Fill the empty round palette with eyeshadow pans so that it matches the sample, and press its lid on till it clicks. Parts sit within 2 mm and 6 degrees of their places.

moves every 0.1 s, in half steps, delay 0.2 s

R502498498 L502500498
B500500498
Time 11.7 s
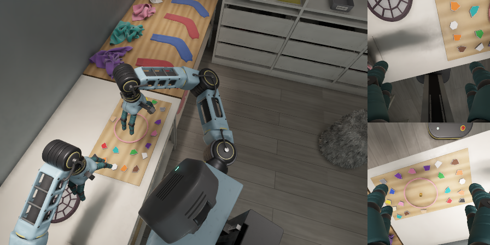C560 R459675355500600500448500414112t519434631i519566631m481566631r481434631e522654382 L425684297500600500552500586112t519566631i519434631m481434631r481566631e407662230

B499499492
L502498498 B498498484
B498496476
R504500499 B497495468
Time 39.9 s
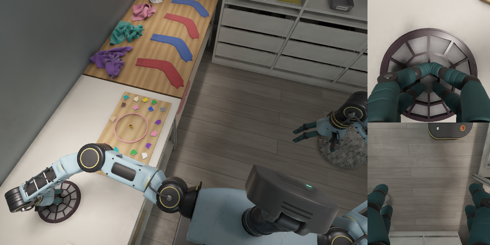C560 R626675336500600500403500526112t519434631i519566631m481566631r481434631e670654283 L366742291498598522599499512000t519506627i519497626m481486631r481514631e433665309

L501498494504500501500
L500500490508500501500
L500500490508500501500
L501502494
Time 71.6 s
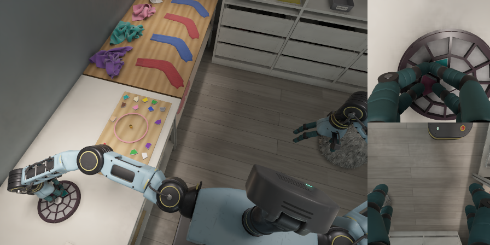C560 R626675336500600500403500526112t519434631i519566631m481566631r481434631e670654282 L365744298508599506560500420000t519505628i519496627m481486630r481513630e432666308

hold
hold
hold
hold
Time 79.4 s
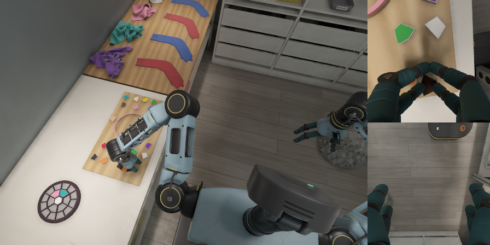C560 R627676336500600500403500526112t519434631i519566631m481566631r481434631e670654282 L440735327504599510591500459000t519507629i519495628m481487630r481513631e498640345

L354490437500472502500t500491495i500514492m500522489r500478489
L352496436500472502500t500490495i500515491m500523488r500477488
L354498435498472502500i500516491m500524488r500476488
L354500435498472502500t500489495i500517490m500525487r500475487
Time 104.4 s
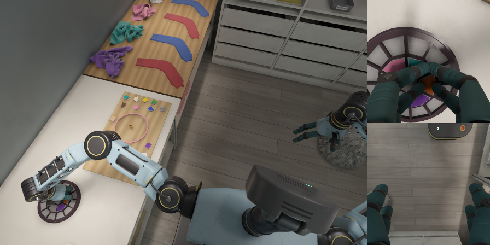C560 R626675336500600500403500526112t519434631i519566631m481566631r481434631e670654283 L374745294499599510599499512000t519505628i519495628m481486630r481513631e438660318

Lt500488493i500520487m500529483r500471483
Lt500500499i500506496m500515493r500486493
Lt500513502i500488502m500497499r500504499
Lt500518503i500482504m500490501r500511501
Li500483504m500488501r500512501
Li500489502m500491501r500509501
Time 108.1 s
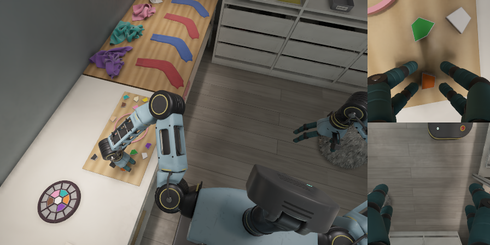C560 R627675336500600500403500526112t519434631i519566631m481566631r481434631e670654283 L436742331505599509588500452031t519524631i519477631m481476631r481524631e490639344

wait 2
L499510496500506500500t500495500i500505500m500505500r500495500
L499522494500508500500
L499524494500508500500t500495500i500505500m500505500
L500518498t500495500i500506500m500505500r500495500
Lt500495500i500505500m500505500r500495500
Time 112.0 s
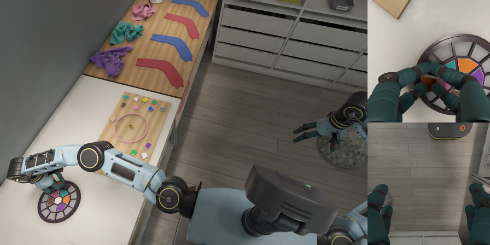C560 R626675336500600500403500526112t519434631i519566631m481566631r481434631e670654282 L365741305511599503537499407000t519506628i519496628m481489631r481512630e433665308

hold
hold
Li500525483m500532479r500468480
hold
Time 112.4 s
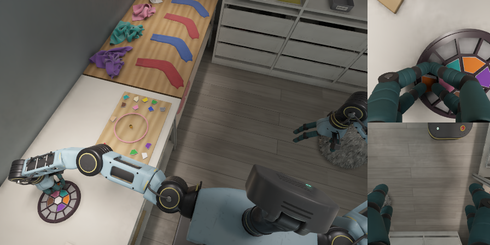C560 R626675336500600500403500526112t519434631i519566631m481566631r481434631e670654283 L364743305510599504537500407000t519506628i519496628m481489631r481512630e432666308

hold
hold
hold
L504498497
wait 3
L500500498499500504500i500524483
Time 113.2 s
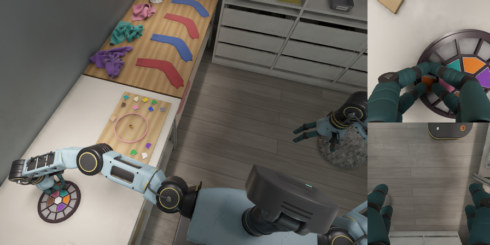C560 R626675336500600500403500526112t519434631i519566631m481566631r481434631e670654283 L365742305510599504537500407000t519506628i519496628m481489631r481512630e432666308

L500500498498498509500
L500502498
L500502500
L500506498
L502508498
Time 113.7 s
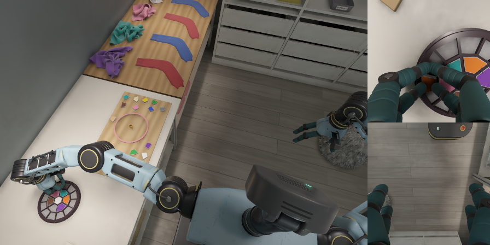C560 R626675336500600500403500526112t519434631i519566631m481566631r481434631e670654283 L364743305506600503538500408000t519506628i519496628m481489631r481512630e433664310

L502508498
L502508498
hold
hold
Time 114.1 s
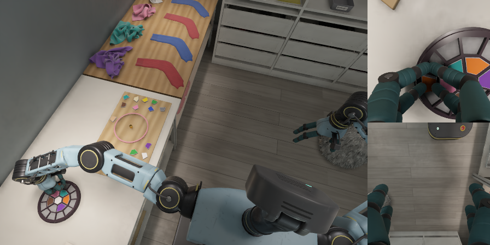C560 R626675336500600500403500526112t519434631i519566631m481566631r481434631e670654283 L364745305506600503538500408000t519506628i519496628m481489631r481512630e433665310

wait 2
Lt500487492i500521486m500528482r500471483
L502498498t500498498i500506495m500514492r500486492
L502494498t500512502i500488502m500495499r500504499
L502490498t500517503i500480504m500487501r500511501
L502482498i500482504m500486501r500513501
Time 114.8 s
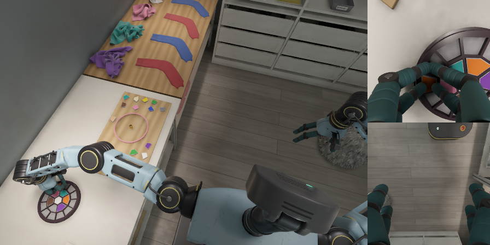C560 R626675336500600500403500526112t519434631i519566631m481566631r481434631e670654283 L364745305506600503538500408000t519507628i519496627m481489630r481512630e433665310

L504474499m500489501r500510501
L512466508m500496500r500504500
L524462520500502500500r500501500
L546462542500504500500e539456560
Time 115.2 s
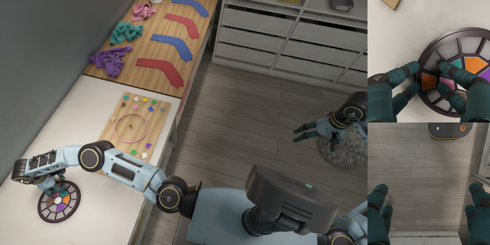C560 R626675336500600500403500526112t519434631i519566631m481566631r481434631e670654283 L365742305506600503538500408029t519523631i519478631m481476631r481524631e434663312

L571466564500508500500e559444577
L594474589500508498500e576438584
L608482602500510498500
L615488607499510496500
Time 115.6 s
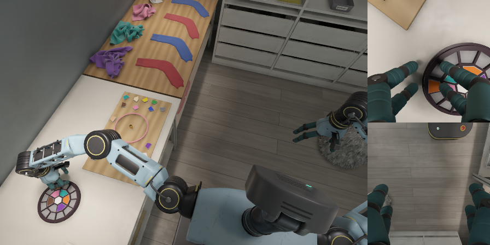C560 R626675336500600500403500526112t519434631i519566631m481566631r481434631e670654283 L373736314505600503535501406030t519523631i519477631m481476631r481524631e444654324

L620494608499512496500
L620498608499510496500e600468557
L618500611499510496500e598472547
L618498611499510496500e597478539
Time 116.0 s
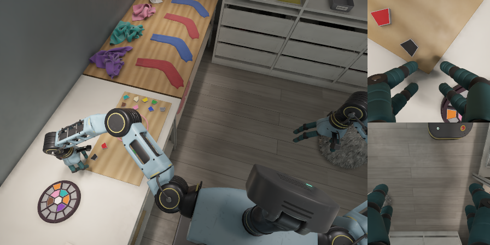C560 R626675336500600500403500526112t519434631i519566631m481566631r481434631e670654283 L393734333506600503529501404030t519523631i519477631m481476631r481524631e462646337

L618498611499512496500e598486533
L618500611501512496500e595492527
L618500611502510498500e591498522
L618500611502510498500e586502517
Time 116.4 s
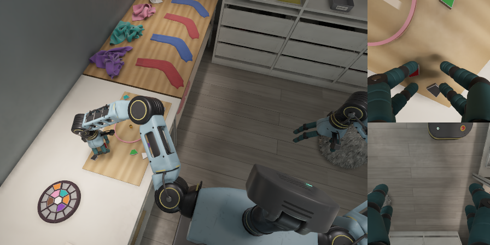C560 R626675336500600500403500526112t519434631i519566631m481566631r481434631e670654283 L414734353507600502523500403030t519523631i519477631m481476631r481524631e479643344

L618498609500510498500e582508513
L616498609502510498500e575510509
L616498609502510498500e567518508
L616500609501510496500e558524506
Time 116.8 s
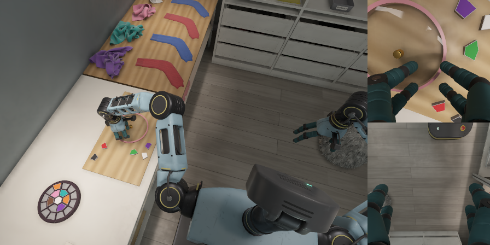C560 R627675336500600500403500526112t519434631i519566631m481566631r481434631e670654282 L435734373508600501517500402030t519523631i519477631m481476631r481524631e495644346

L618500609501512496500e550530507
L616502609502512498500e538536509
L614506609502510498500e528542509
L606512601502508498500e514548510
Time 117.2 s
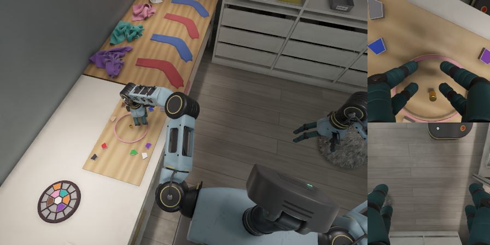C560 R627675336500600500403500526112t519434631i519566631m481566631r481434631e670654282 L455734393509600501511500401030t519523631i519477631m481476631r481524631e505648347

L594518589502508498500e502554512
L569526565e494548509
L544528543504504497500e490544510
L522528520
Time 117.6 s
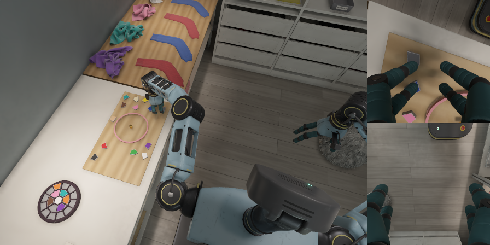C560 R627675336500600500403500526112t519434631i519566631m481566631r481434631e670654282 L474736411509600499505499400030t519523631i519477631m481476631r481524631e506657349

L507522507
L500514500
hold
hold
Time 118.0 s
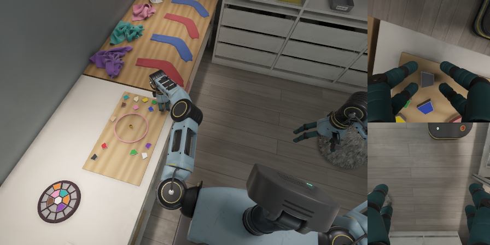C560 R627675336500600500403500526112t519434631i519566631m481566631r481434631e670654282 L478741415510599500504500400030t519523631i519477631m481476631r481524631e506661350

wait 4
L497498496
hold
hold
hold
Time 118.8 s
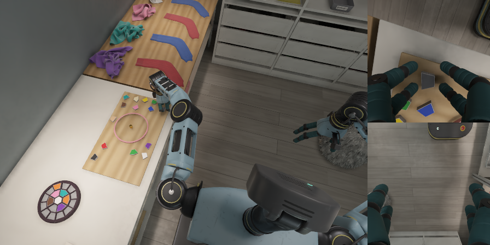C560 R627675336500600500403500526112t519434631i519566631m481566631r481434631e670654282 L478742415511599501504500400030t519523631i519477631m481476631r481524631e506661350

L500510500t500495500i500505500m500504500r500496500
L500520500498500500500
L500524500t500495500i500505500m500504500r500496500
L500518500t500495500i500505500m500504500r500496500
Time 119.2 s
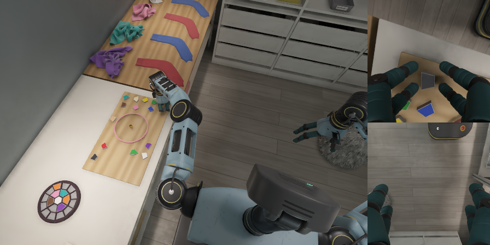C560 R627675336500600500403500526112t519434631i519566631m481566631r481434631e670654282 L478743415511599500504500400024t519520631i519480631m481478631r481521631e505663350

Lt500495500i500505500m500504500r500496500
Lt500495500i500505500m500504500r500496500
Lt500495500i500505500m500504500r500496500
Lt500495500i500505500m500499500r500501500
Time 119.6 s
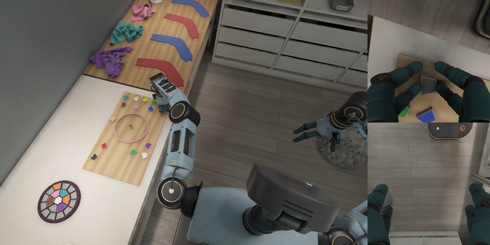C560 R627675336500600500403500526112t519434631i519566631m481566631r481434631e670654282 L478746415510599500504499400013t519514631i519485631m481482631r481518631e504665350

Lt500495498i500508497m500508497r500492497
Lt500497498
Lt500496498i500507497m500510497r500490497
Lm500508498
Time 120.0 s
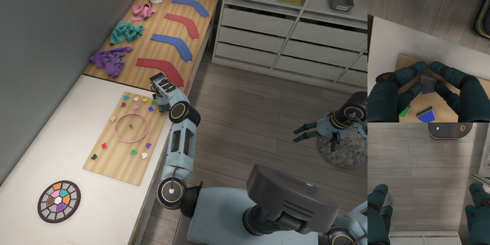C560 R627675336500600500403500526112t519434631i519566631m481566631r481434631e670654282 L478746415510599500504499400000t519508630i519492629m481486630r481514630e504665350

Lt500497499i500505498m500507498r500493498
Lt500496499i500505498m500508498r500492498
L499496496t500496498i500506497m500509497r500491497
L499492496t500495498i500508497m500510496r500490496
L500480498t500495497i500509496m500512495r500488495
L499468496t500494497i500510495m500513494r500487494
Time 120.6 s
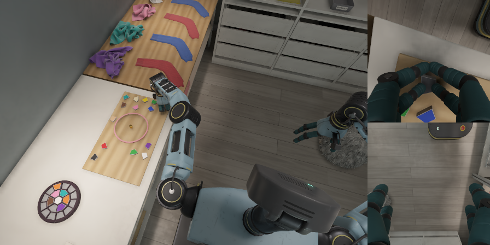C560 R627675336500600500403500526112t519434631i519566631m481566631r481434631e670654282 L478745415510599500504499400000t519507629i519494629m481488630r481512630e504664350

L491460485500502500500t500493497i500511495m500514494r500486494
L478456469500506500500i500512494m500515493r500485493
L455456445500510500500t500492496i500513493m500517492r500483492
L435460421500514500500t500491495i500514492m500518491r500482491e508444488
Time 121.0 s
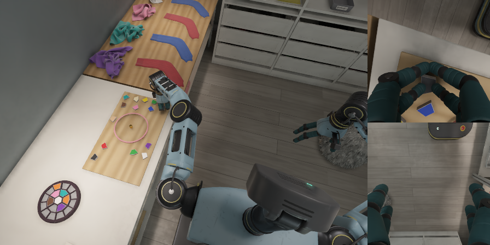C560 R627675336500600500403500526112t519434631i519566631m481566631r481434631e670654282 L477740414511599500504500400000t519507629i519495629m481488630r481512630e506660350

L414470396500518500500t500490495i500515492m500519491r500481491e499440486
L400480378498520500500t500490495i500516491m500520490r500480490e485444486
L393488369498522500500t500489494i500517490m500521489r500479489e472452489
L390494366498522500500t500488494i500518489m500522488r500478488e460460491
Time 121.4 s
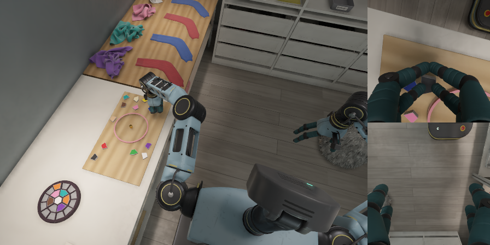C560 R627675336500600500403500526112t519434631i519566631m481566631r481434631e670654282 L465734400511599500494501400000t519506629i519495628m481488630r481512630e507649347

L390498366498524500500i500519488m500523487r500477487e448468493
L390500366498524500500t500487493i500520487m500525486r500476486e440474493
L390500366498522500500t500486493i500521487r500475486e429478491
L390500366498522502500t500485492i500522486m500527485r500473485e421484488
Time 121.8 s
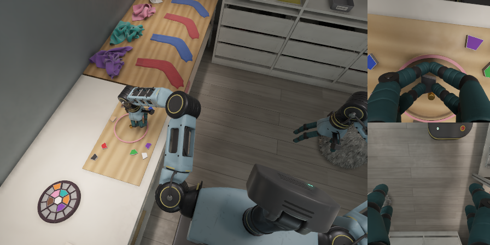C560 R627675336500600500403500526112t519434631i519566631m481566631r481434631e670654282 L446733376511599499481501402000t519506629i519496628m481488630r481512630e498641345

L390500364498522502500i500523485m500528484r500472484e414488485
L390500366498522502500t500484491i500524484m500529483r500471483e409494480
L390498366498524500500i500524484m500530482r500470482e404498475
L390500366498524500500t500483490i500525482m500531481r500469481e401506469
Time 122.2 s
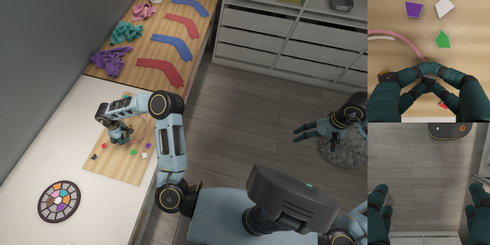C560 R627675336500600500403500526112t519434631i519566631m481566631r481434631e670654282 L426733353510599498467501405000t519506628i519496628m481488630r481512630e483638342

L390500366498524502500t500482489i500526481m500531479r500469479e397510462
L388500366498522502500e398518456
L388502366498522502500m500531480r500469480e399524447
L390508366498522502500i500527481m500532479r500468479e400534441
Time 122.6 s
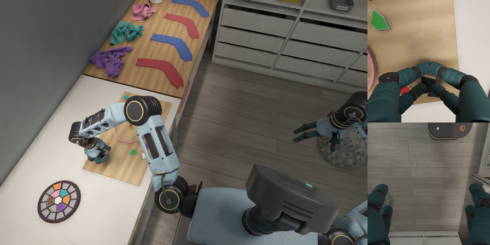C560 R626675336500600500403500526112t519434631i519566631m481566631r481434631e670654282 L406733330510599496454501411000t519506628i519496628m481488630r481512630e464639336

L400516376498520502500e407540438
L413524390498518502500
L434532417498514502500
L455536443499510504500
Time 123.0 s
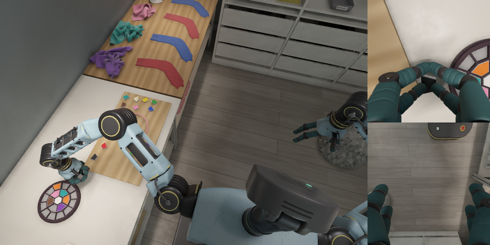C560 R626675336500600500403500526112t519434631i519566631m481566631r481434631e670654282 L388735307510599494443501418000t519506628i519496628m481488630r481512630e447646325

L476532470
L490524488
L497514496
hold
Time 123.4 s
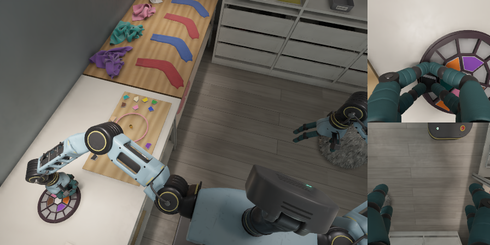C560 R626675336500600500403500526112t519434631i519566631m481566631r481434631e670654282 L380741298509599493438500421000t519506628i519496628m481488630r481512630e441652320

hold
hold
hold
L502498498
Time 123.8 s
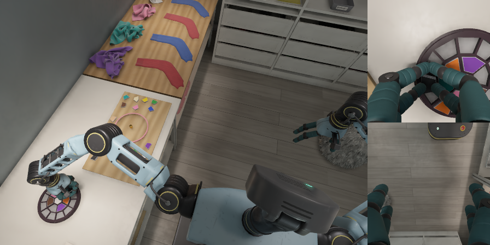C560 R626675336500600500403500526112t519434631i519566631m481566631r481434631e670654283 L380742298508599493438499421000t519506628i519496628m481488630r481512630e441652319

hold
L504498497
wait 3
L502502500502500500500
L502506500502500502500
L502508500
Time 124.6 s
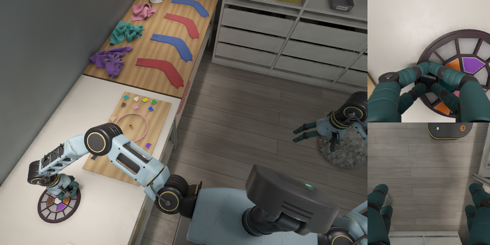C560 R626675336500600500403500526112t519434631i519566631m481566631r481434631e670654283 L380742298508599493438500421000t519506628i519496628m481488630r481512630e441652320

L500510498502500502500
L500508498
L500508498
hold
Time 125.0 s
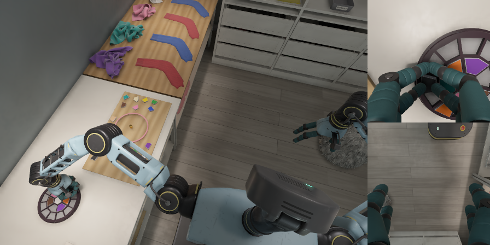C560 R626675336500600500403500526112t519434631i519566631m481566631r481434631e670654283 L380744298507600495439500421000t519506628i519496628m481488630r481512630e440652319

L502502498
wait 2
L502498498t500485491i500523484m500529482r500471482
L502496498t500497497i500508494m500514492r500486492
L502494498t500512502i500488502m500495500r500505500
L502490498t500517503i500481503m500488501r500512501
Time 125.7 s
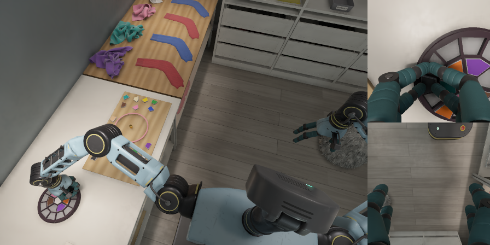C560 R626675336500600500403500526112t519434631i519566631m481566631r481434631e670654283 L380745298507600495438500421000t519506628i519496628m481488630r481512630e440653319

L502482498m500486502r500514502
L502474500i500488502m500490501r500510501
L506466509500502500500m500496501r500504501
L512462522500504500500
